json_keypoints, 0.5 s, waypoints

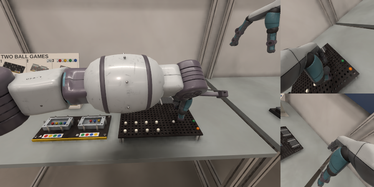R 603 -676 1137, 0 0 -100, 100 0 0, 119, tips 21 -14 152, 30 130 154, 6 130 155. L 600 -362 877, 3 -2 -100, -85 52 -4, 4, tips 24 -40 134, 27 -76 136, 8 -54 93. Base. Head -23 31. Camera 263 -35 1245, 79 -34 -52, -39 -92 0
{"right": {"points": [602.8, -675.4, 1257.5, 533.1, -675.9, 1137.5, 672.1, -676.0, 1137.4], "thumb": [21.3, -13.6, 151.9], "index": [29.9, 129.6, 153.6], "middle": [5.8, 130.3, 154.5]}, "left": {"points": [596.0, -359.7, 996.8, 589.5, -355.9, 876.4, 610.1, -368.6, 877.4], "thumb": [24.1, -40.5, 133.8], "index": [26.6, -76.1, 135.6], "middle": [8.3, -54.1, 93.1]}, "base": [0.0, 0.0, 0.000], "head": [-0.405, 0.543]}

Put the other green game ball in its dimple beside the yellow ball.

{"right": {"points": [602.4, -675.7, 1257.7, 533.0, -676.0, 1137.6, 672.0, -676.1, 1137.8], "thumb": [21.2, -13.5, 151.9]}, "left": {"points": [570.1, -419.8, 977.3, 561.2, -414.9, 857.1, 581.2, -428.8, 857.5], "thumb": [24.2, -40.8, 133.8], "index": [26.4, -75.6, 135.5], "middle": [8.3, -54.2, 93.2]}, "base": [-0.1, 0.0, 0.000]}
